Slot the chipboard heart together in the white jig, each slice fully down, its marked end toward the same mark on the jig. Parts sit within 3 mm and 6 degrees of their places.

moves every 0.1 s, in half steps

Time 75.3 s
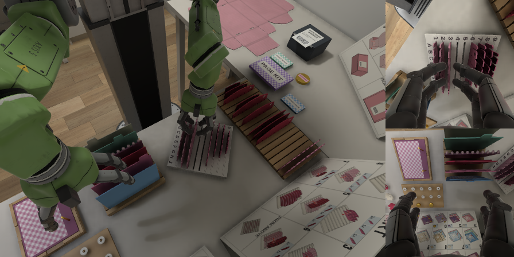C559 R456606276500600500583500556126t518426647i518574647m482574647r482426647e436558349 L508643336495599491598503479010t519513646i518487646m482487647r482513647e512581419

L534472497500504500500t500499500i500501500m500502500r500498500
L554476494500510500500t500495498i500506497m500507497r500493497
L572482493499514499500t500488495i500516492m500517492r500483492
L589488490500520497500t500499499i500503499m500503499r500497499
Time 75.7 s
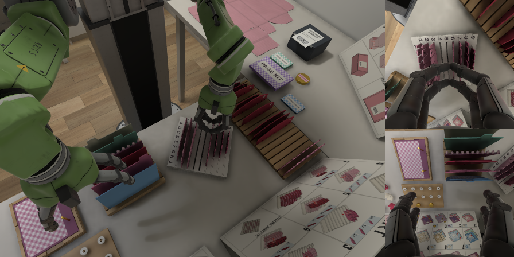C559 R456606276500600500583500556126t518426647i518574647m482574647r482426647e436558349 L519638334495599490596503473000t519507644i518494643m482494644r482506644e513581417

L602490489500528497500t500494498i500510497m500511496r500489496
L612492488499534496500t500505502i500495503m500495502r500505502
L619492486497536494500r500505502
L622494486497538494500m500495502
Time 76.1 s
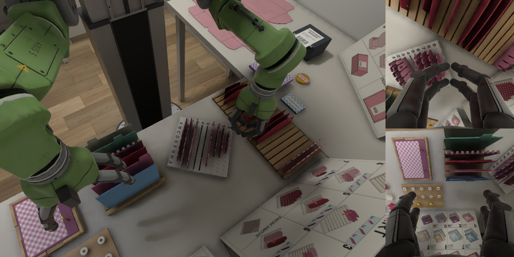C559 R456606276500600500583500556126t518426647i518574647m482574647r482426647e436558349 L546637331494599491585500448003t519510646i518491646m482491646r482509646e519580409

L622498486497540494500
L623502485497540494500
L620504485497538494500
L615506488497532494500
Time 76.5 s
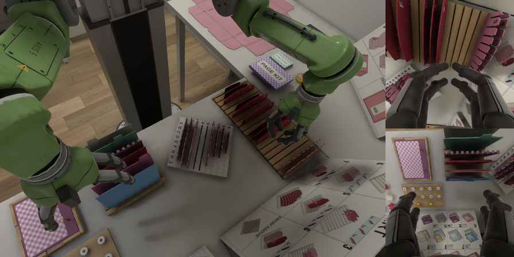C559 R456606276500600500583500556126t518426647i518574647m482574647r482426647e436558349 L572637327493599491567498426005t519511646i518490646m482489647r482511646e531577398

L606506488497526497500
L591506489497520497500
L574506492499516496500
L554510494499510496500
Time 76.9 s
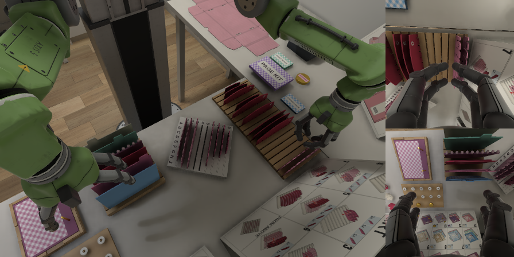C559 R456606276500600500583500556126t518426647i518574647m482574647r482426647e436558349 L591639325493599491555497417005t519511646i518490646m482489647r482511646e544571390

L538512496
L518510499
L503506500
hold
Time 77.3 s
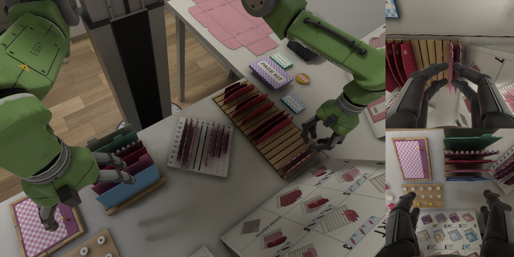C559 R456606276500600500583500556126t518426647i518574647m482574647r482426647e436558349 L595642324494599491555496416005t519511646i518490646m482489647r482511646e547569387

L497502503
hold
hold
hold
L500506497
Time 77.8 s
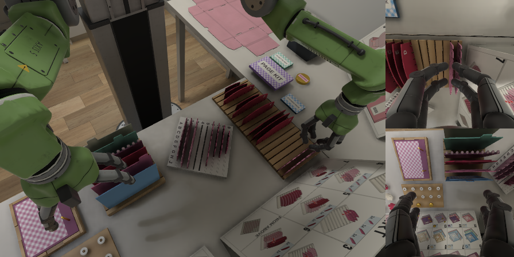C559 R456606276500600500583500556126t518426647i518574647m482574647r482426647e436558349 L595642325494599491555496417005t519511646i518490646m482489647r482511646e547570387

L501512493
L501512496
L500506500
L496506504
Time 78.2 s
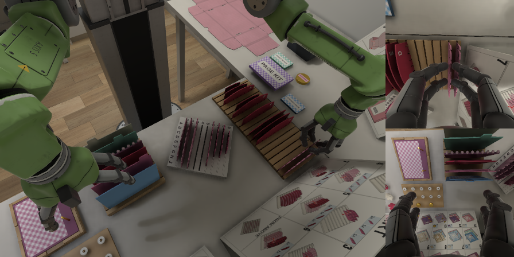C559 R456606276500600500583500556126t518426647i518574647m482574647r482426647e436558349 L595645323494599491555496417005t519511646i518490646m482489647r482511646e548569386

L494504506
L493506507
L494506506
L497504503
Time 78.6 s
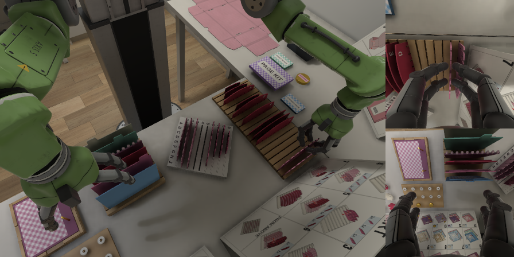C559 R456606276500600500583500556126t518426647i518574647m482574647r482426647e436558349 L594646324494599491555496417005t519511646i518490646m482489647r482511646e547570387

L500502500t500498500i500502500m500503500r500498500
Lt500496500i500504500m500505500r500495500
Lm500505500
Lt500496500i500504500m500505500r500495500
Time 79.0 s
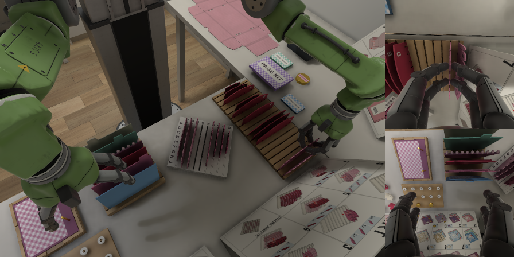C559 R456606276500600500583500556126t518426647i518574647m482574647r482426647e436558349 L594647324494599491555496417001t519509646i518492646m482492647r482508647e547570387

Lt500495498i500508497m500509496r500492496
Lt500483491i500526485m500527484r500474485
Lt500472481i500539470m500541468r500460469
Lt500469478i500542464m500544463r500457464
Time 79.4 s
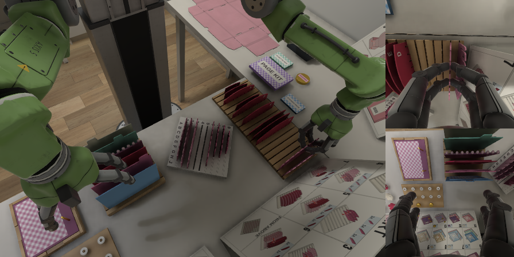C559 R456606276500600500583500556126t518426647i518574647m482574647r482426647e436558349 L594647324494599491555496417000t519506646i518494646m482494646r482506646e547570387

L499496501i500542466
L499484501i500541466m500542465r500458466
L497470503
L494454500t499471480
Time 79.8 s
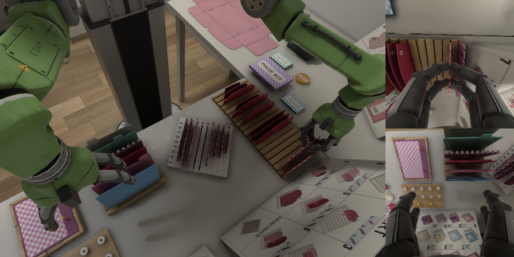C559 R456606276500600500583500556126t518426647i518574647m482574647r482426647e436558349 L594644324494599491555496417000t519506645i518494645m482495646r482506645e547570387

L487444499
L476434496
L460432494
L431448501501490501500e463514514
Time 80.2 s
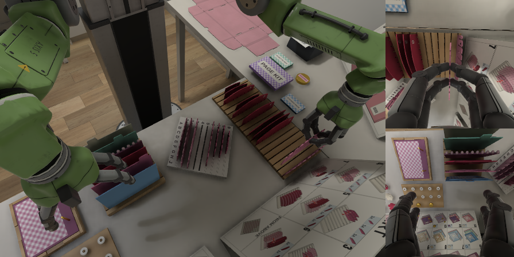C559 R456606276500600500583500556126t518426647i518574647m482574647r482426647e436558349 L589630323495599490555495417000t518506645i518494645m482495646r482506645e543570389

L402470510503478503500
L387486517503468503500
L381490519501462504500
L381494522501456504500
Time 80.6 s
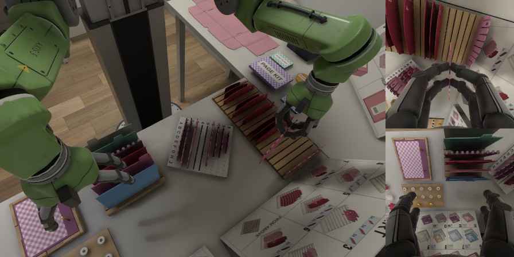C559 R456606276500600500583500556126t518426647i518574647m482574647r482426647e436558349 L567626326496599490572496431000t518506645i518494645m482495646r482506645e530575397

L383498521503454506500
L381502519503454506500
L381506519503456506500
L383508521503458506500
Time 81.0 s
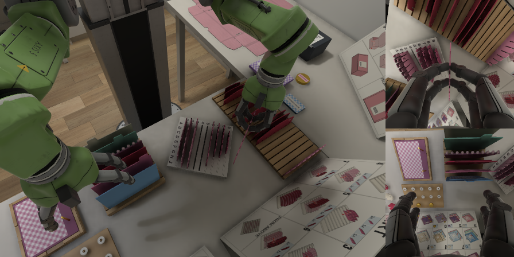C559 R456606276500600500583500556126t518426647i518574647m482574647r482426647e436558349 L545625329497599490589498455000t518506645i518494645m482495646r482506645e519577408

L384508519501464504500
L395518520501474504500
L412532517500482506500
L446548511500490503500
